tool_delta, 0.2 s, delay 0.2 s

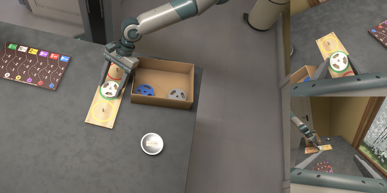R -492 594 570, 66 43 -62, -68 -3 -74, 128. L -83 866 498, -31 84 -44, -81 1 59, 74. Camera 1758, 6 88 47, 100 -7 0

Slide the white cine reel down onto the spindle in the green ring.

R500500500500500500500 L499500501500500500514
